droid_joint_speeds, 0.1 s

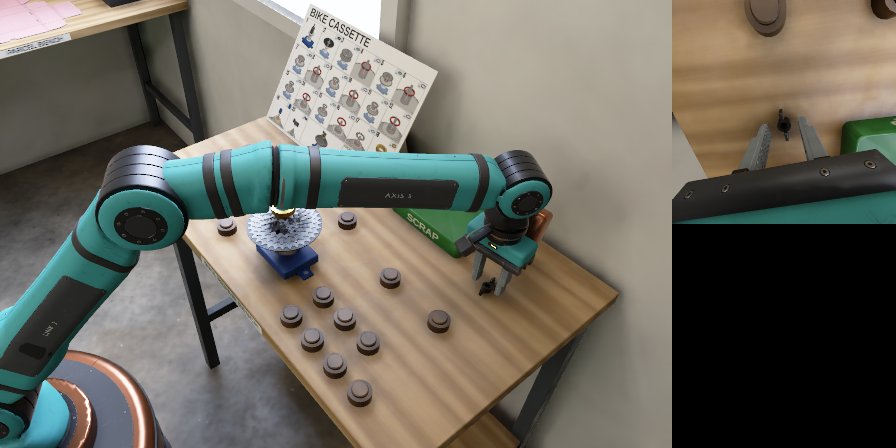R joints 40 35 62 0 82 -37, 773 -602 26, 0 0 -100, 6 100 0, 39. Base. Camera 97 -847 789, 54 49 -69, 68 -73 0

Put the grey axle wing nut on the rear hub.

[0.00, 0.00, 0.03, 0.00, -0.03, 0.00, 0.65, 0.000, 0.000, 0.00]
